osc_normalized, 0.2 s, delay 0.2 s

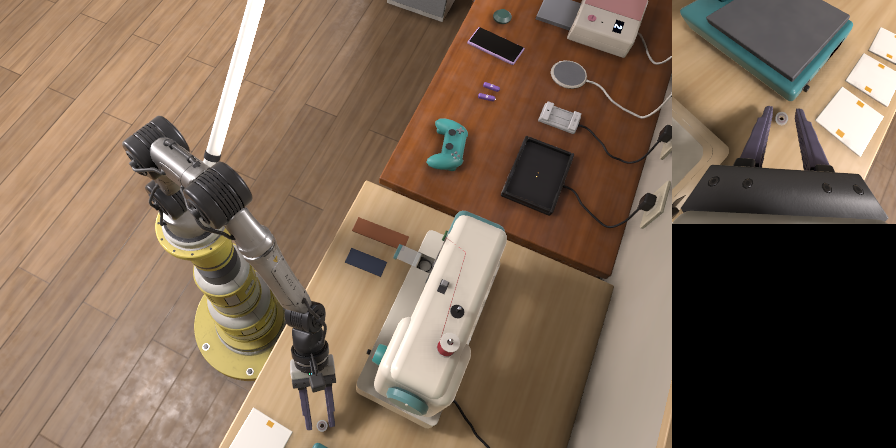R 442 -245 44, 39 -57 -72, -83 -56 0, 33. Camera 524 -312 1145, -20 38 -90, 89 45 -1

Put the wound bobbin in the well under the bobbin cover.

[0.001, -0.001, -0.033, 0.000, 0.000, 0.000, 0.20]
